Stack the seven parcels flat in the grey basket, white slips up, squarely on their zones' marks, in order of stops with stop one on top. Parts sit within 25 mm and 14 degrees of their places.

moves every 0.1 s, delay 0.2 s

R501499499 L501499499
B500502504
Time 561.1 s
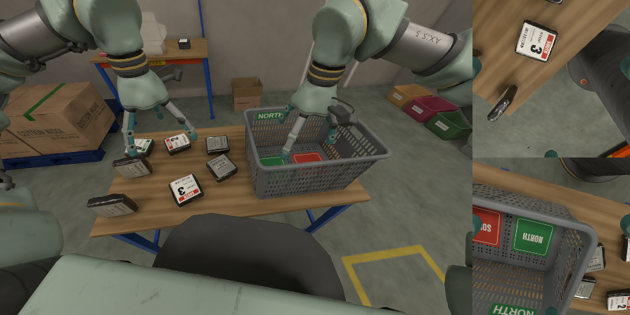C551 R540572330500600500401500513142t500418647i571541647m429541647e603530302 L451567328500600500599500487142t500582647i571459647m429459647e387529308

B501508515
B502517530
L496499499 B502526545
R493498500 L493500500 B502534558
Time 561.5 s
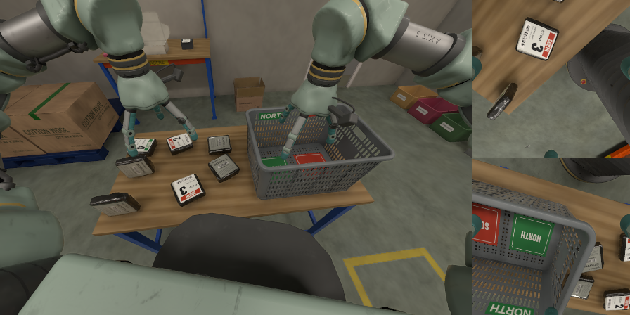C551 R540572331499600500401499513142t500418647i571541647m429541647e603530301 L450567328499600500599501487142t500582647i571459647m429459647e387529310

B502540569
B503544576
B503546580
B502546580
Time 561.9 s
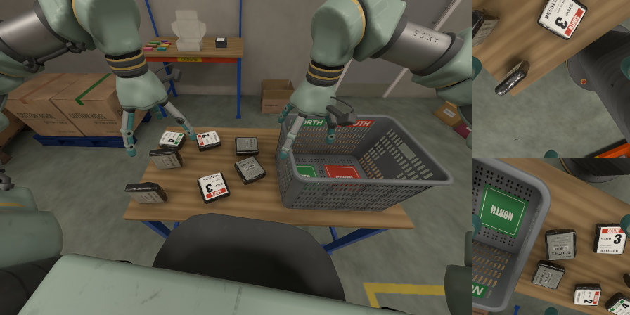C551 R540572330500600500401500513142t500418647i571541647m429541647e607530299 L450567328500600500599500487142t500582647i571459647m429459647e391529310

B502544578
B502540571
B502535562
B502528549
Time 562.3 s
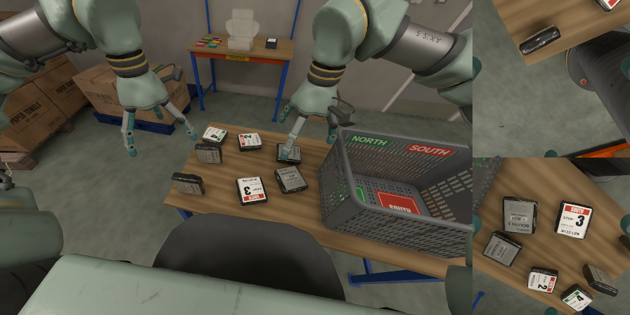C551 R540572330500600500401500513142t500418647i571541647m429541647e607530299 L451567328501600500599499487142t500582647i571459647m429459647e391529310

B502520535
B501511518
B502505510
B505506514
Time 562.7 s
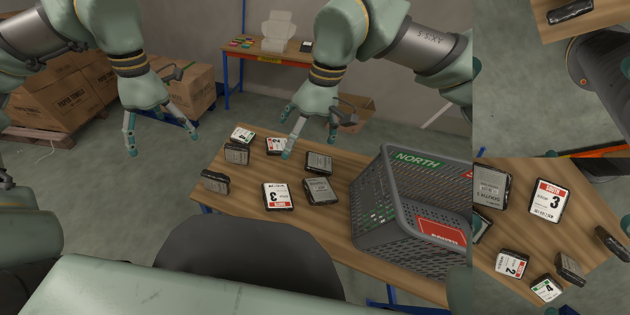C551 R541572330500600500401500513142t500418647i571541647m429541647e605530301 L452567328501600500599499487142t500582647i571459647m429459647e389529308

B510512528
B514520544
B518527557
B521532568
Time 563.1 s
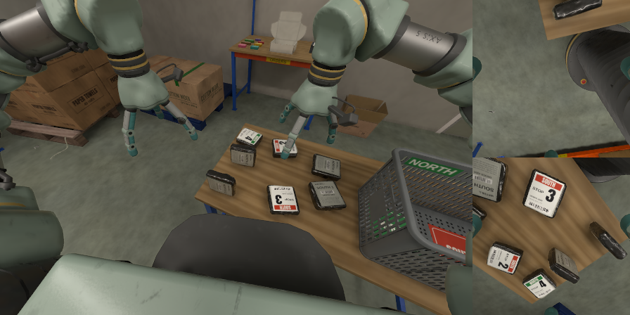C551 R539572331499600500401499513142t500418647i571541647m429541647e603530300 L450567329500600500599500487142t500582647i571459647m429459647e387529310

B524535575
B525537580
B525538581
B523536579
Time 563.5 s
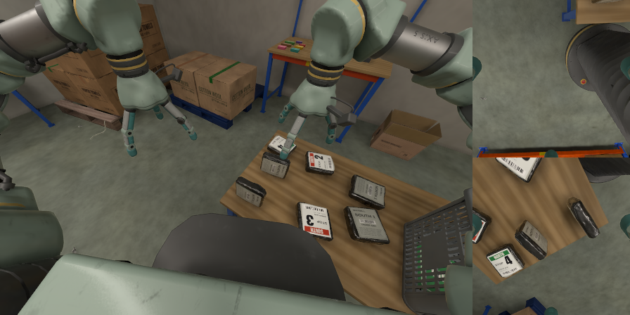C551 R540572330500600500401500513142t500418647i571541647m429541647e603530302 L451568328500600500599500487142t500582647i571459647m429459647e387529308

B522534573
B520530565
B517525554
B513518541
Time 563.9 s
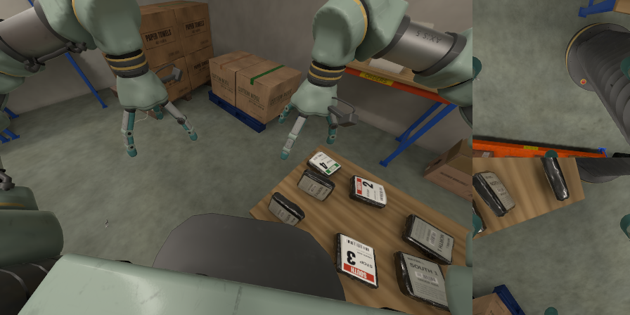C551 R540572330500600500401500513142t500418647i571541647m429541647e603530302 L451567327500600500599499487142t500582647i571459647m429459647e387529308

B508512526
hold
hold
hold
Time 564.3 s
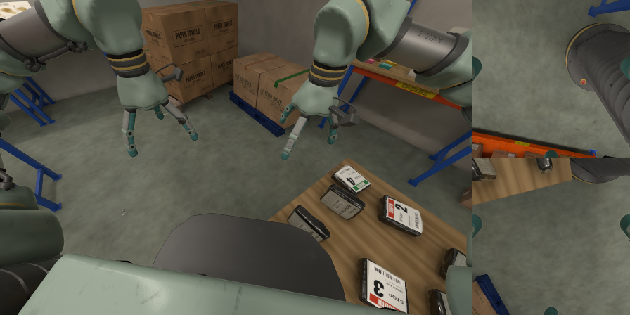C551 R541572330500600499401500513142t500418647i571541647m429541647e604530301 L451567327501600500599499487142t500582647i571459647m429459647e388529308

hold
hold
hold
hold
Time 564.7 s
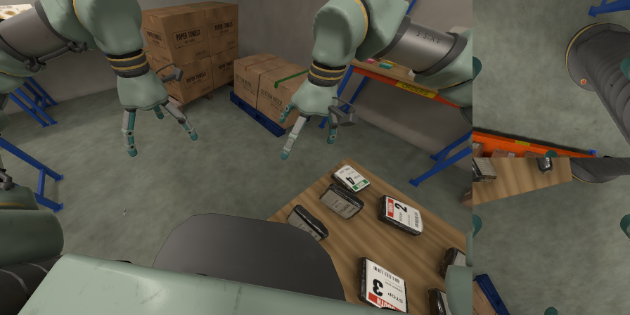C551 R540572330500600500401500513142t500418647i571541647m429541647e602530303 L450567328500600500599500487142t500582647i571459647m429459647e386529309

hold
hold
hold
hold
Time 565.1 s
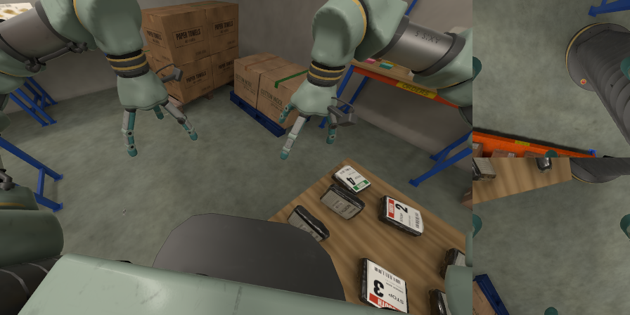C551 R540572330500600500401500513142t500418647i571541647m429541647e603530302 L451567328500600500599500487142t500582647i571459647m429459647e387529308

hold
R500500499 L500500499
R500505499e499507501 L500505499e501506501
R501513498e499515501 L501513498e501515501
R501523498e500524501 L501522498e501524501
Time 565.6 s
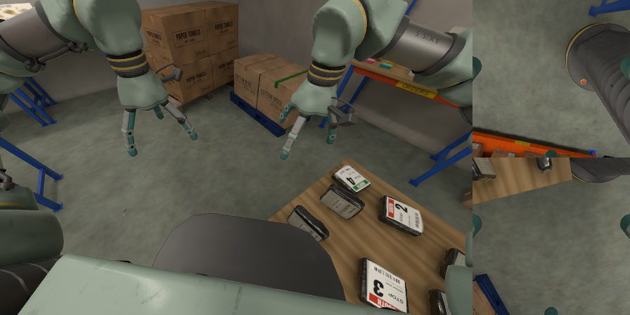C551 R540572330500600500401500513142t500418647i571541647m429541647e603530302 L451568328500600500599500487142t500582647i571459647m429459647e386529308

R501528499e500528501 L501527499e501528502
R500527499e500527501 L501526499e501527501
R500522499e499525501 L500523499e501524501
R500515498e498519500 L500515498e502519500
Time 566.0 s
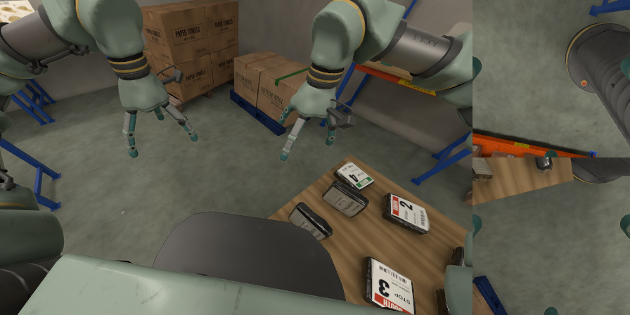C551 R540574330500600500401500513142t500418647i571541647m429541647e603531303 L451569328500600500599500487142t500582647i571459647m429459647e386530308

hold
hold
L501498499
hold
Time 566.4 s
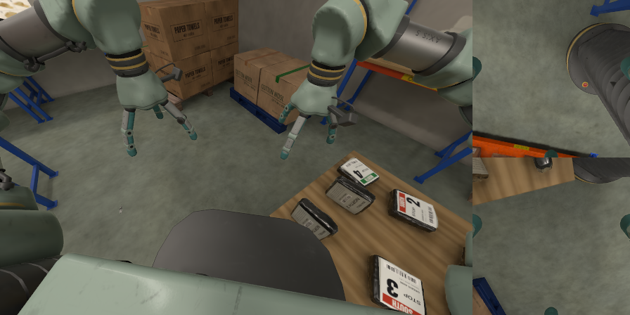C551 R540571330500600500401500513142t500418647i571541647m429541647e602529302 L451567328500600500599500487142t500582647i571459647m429459647e386528308

R501500499
hold
Rt500499499i501501499m499501499
Rt500492496i507504496m493504496
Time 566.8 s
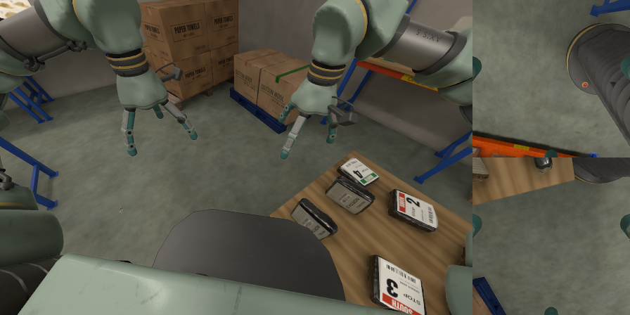C551 R540572330500600500401500513142t500418647i571541647m429541647e602530302 L451567328500600500599500487142t500582647i571459647m429459647e387529308

Rt500482489i516509490m484509490
Rt500477484i521512485m479512485
Rt500480485i518510486m482510486
Rt500490490
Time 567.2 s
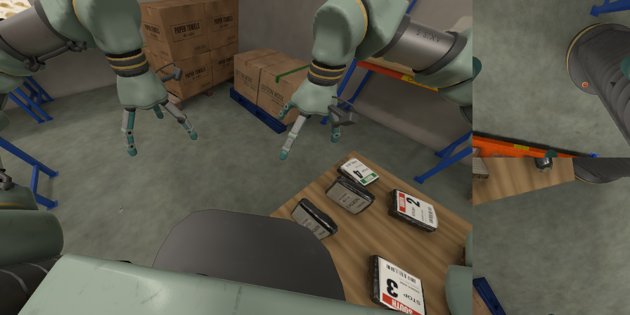C551 R540572330500600500401500513142t500397633i588551635m412551635e602530302 L451567328500600500599500487142t500582647i571459647m429459647e387529308

Rt500497496i505503495
hold
hold
R508503500500502500500t500505505i495497504m505498503
R517509503500505500500i495497504
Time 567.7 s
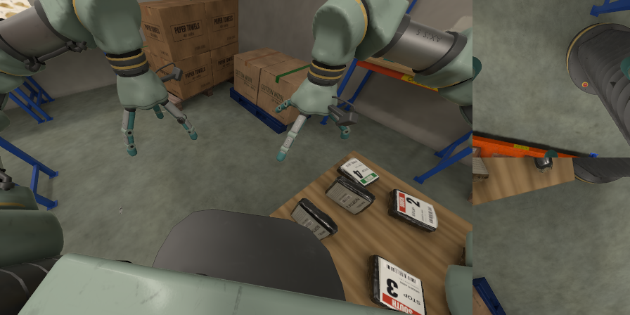C551 R540572330500600500401500513142t500391627i596555629m405555629e602530302 L451567328500600500599500487142t500582647i571459647m429459647e386529308

R533518506500509500500t500505504i495497503m504498502
R545524509500512500500t500504503i496498502m504497502
R554529511500514500500t500504503i498499501m502498502
R557530512500515500500t500510506i491495507m510494507
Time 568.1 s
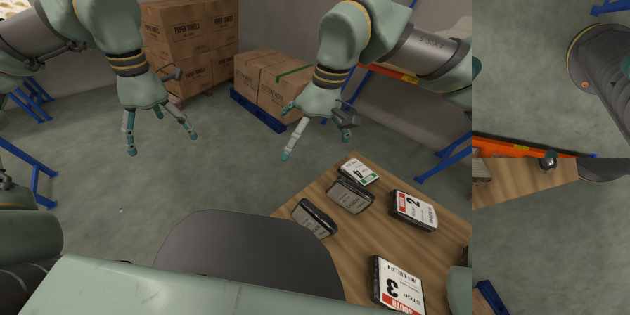C551 R549577333500600500402500522142t500397633i589551633m411551633e609533299 L451567328500600500599500487142t500582647i571459647m429459647e387529308

R557531512501515500500t500501501i499499501m501500501
R556531512501516500500t500498499m499501499
R556531512501516499500
R556531512500515499500
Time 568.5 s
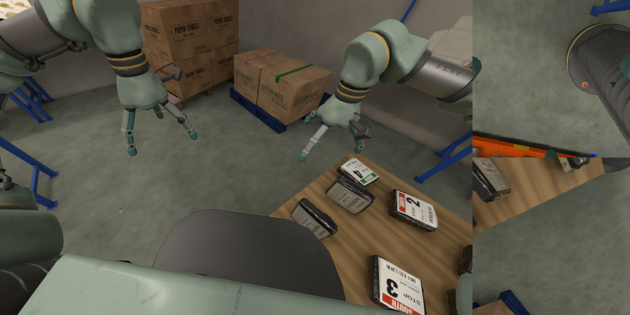C551 R569588337499600500408499540142t500401635i586549636m415549636e620541290 L451567328500600500599500487142t500582647i571459647m429459647e386529308

R557530512500515499500
R556531512500515500500
R556530512501516500500
R556531512501515500500
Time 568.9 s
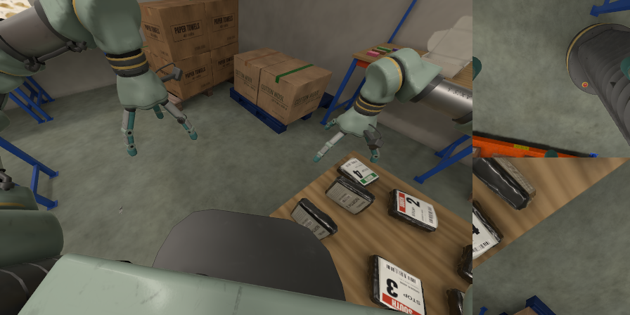C551 R586598342500600499416500554142t500400635i587550635m413550635e626548283 L451567328500600500599500487142t500582647i571459647m429459647e386529308

R556530512501515499500
R556531512500515499500
R555530513500516499500
R556531513500516500500
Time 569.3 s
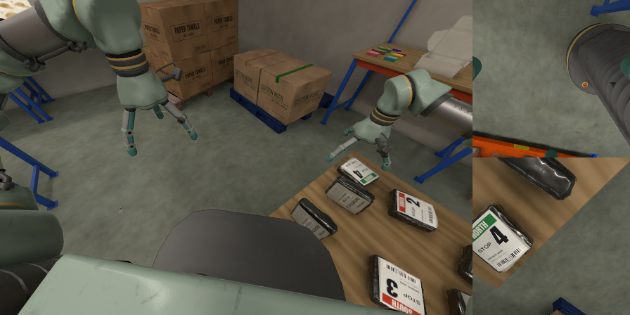C551 R609611347500600500429500571142t500400635i587550635m413550635e629554279 L450567328500600500599500487142t500582647i571459647m429459647e386529308

R555531512501515499500
R553533511501515499500
R547537510501513499500
R539541509501511500500
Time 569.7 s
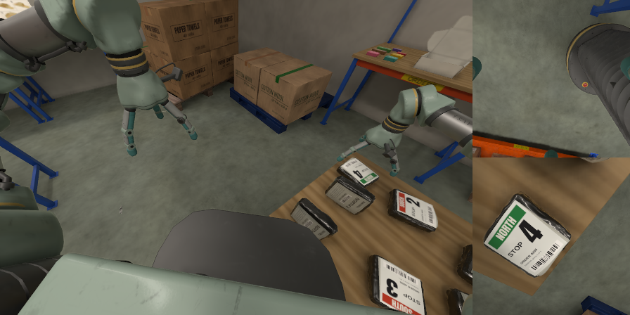C551 R626621351500600499442500582142t500400635i587550635m413550635e627559281 L450567328500600500599500487142t500582647i571459647m429459647e386529308

R524538506501507499500
R511530502
R501516500
R499506499500500500500
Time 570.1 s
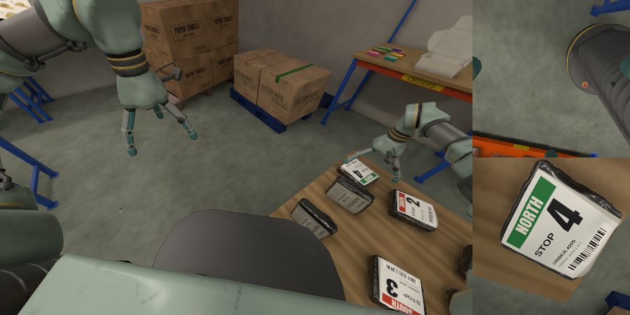C551 R639635354500600500453500588142t500400635i587550635m413550635e622566287 L450567328500600500599500487142t500582647i571459647m429459647e386529308

hold
hold
hold
hold
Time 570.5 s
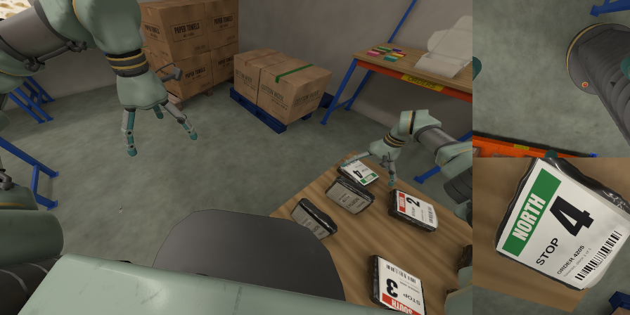C551 R640639355500600500453500588142t500400635i587550635m413550635e621567287 L450567328500600500599500487142t500582647i571459647m429459647e386529308

hold
R498497498
R498496497
hold
R499497498
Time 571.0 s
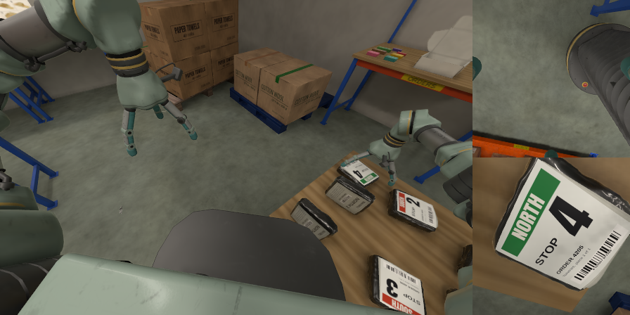C551 R639638355500600500453500588142t500400635i587550635m413550635e621567287 L450567328500600500599500487142t500582647i571459647m429459647e386529308

hold
hold
R500505502
R502512504
R503522506
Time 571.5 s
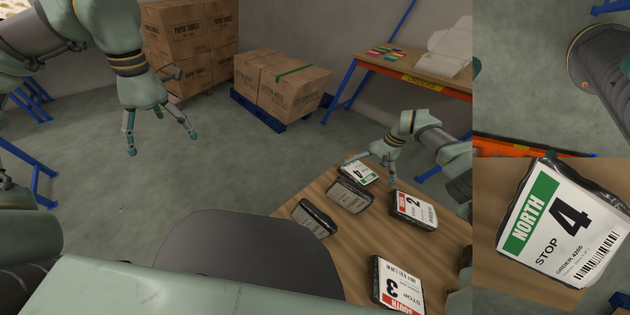C551 R639638355500600500453500588142t500400635i587550635m413550635e621567287 L450567328500600500599500487142t500582647i571459647m429459647e386529308

R502527505501500499500t500505503i497499502m503498502
R500525502t500513509i490495508m510494508
R500521498i488495509
R500519498t500510507i499501501m510494508
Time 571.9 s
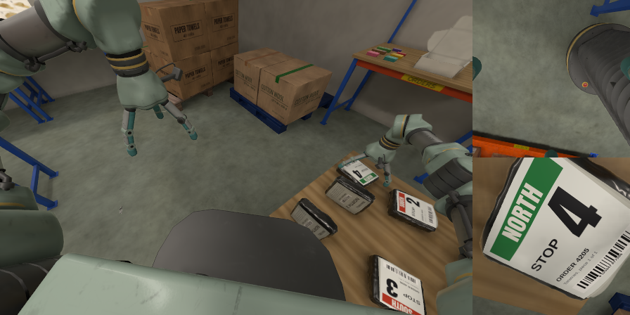C551 R640645357498600501453498588142t500405638i591551632m416548637e616571293 L451567328500600500599500487142t500582647i571459647m429459647e387529309

Rt500509504i499501500m510494506
Rt500508503i498502500m511494504
Rt500495497i498501501m510494502
R502509500498501493500
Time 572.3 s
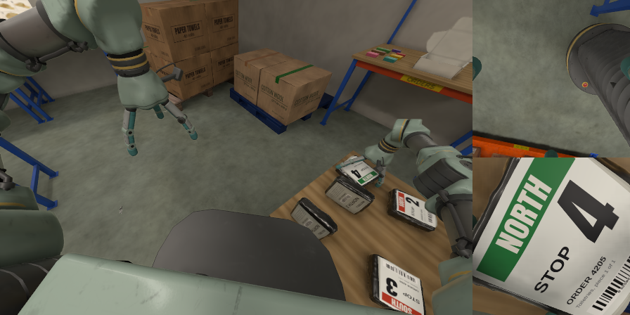C551 R640647357494600502452496588142t500417645i598554628m429541646e614573294 L451567329500600500599500487142t500582647i571459647m429459647e387529309

Rt500498498i493499505m506496502
Rt500503501i490498508m506496503
hold
hold
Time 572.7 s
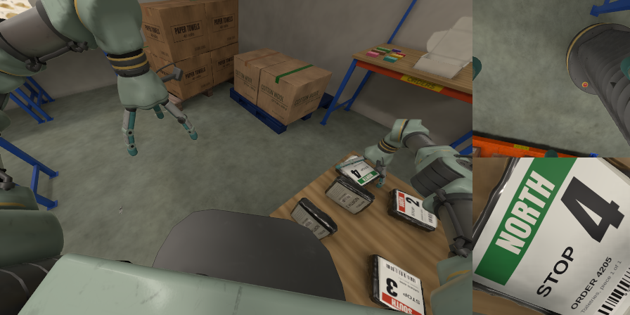C551 R640648357495600501452497588142t500413643i600554626m438536648e613573295 L451567328500600500599500487142t500582647i571459647m429459647e387529309

Ri490497508
Rm501500500
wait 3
R502504501498502491500i492498507
R501500501498504488500i497499503
R501495501t500499499i499500500m499500500
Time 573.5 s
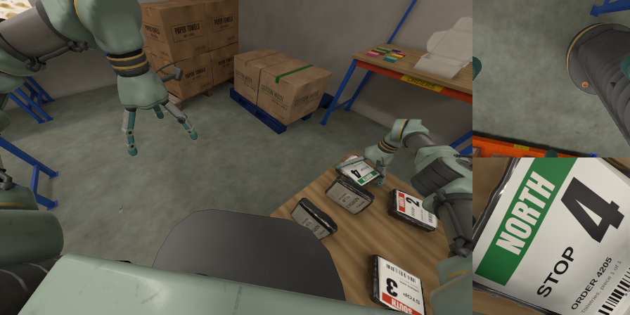C551 R640648357495600501452497588142t500415644i599554626m441534649e613573295 L451567328500600500599500487142t500582647i571459647m429459647e387529309

R500490500t500497498i499500501m498501500
R498485498t500496497m497502500
R494481497t500494496m495503500
R489477495t500492496i498500502m485509494
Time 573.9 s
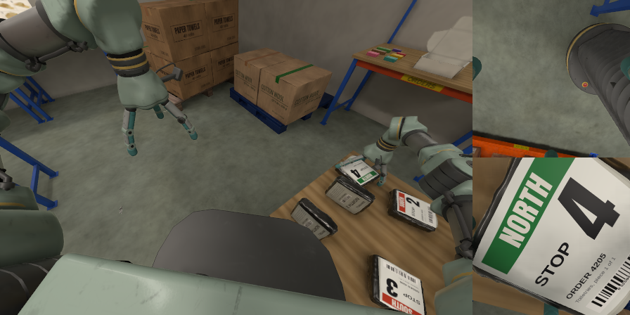C551 R640646357502600500455501589142t500413642i600554626m440534649e616571292 L451567328500600500599500487142t500582647i571459647m429459647e386529309

R484478493t500493496i497500502m479512488
R480483491i497500502m482510489
R480489490t500497498i496500502m489506492
R485495492i495499503m495503496
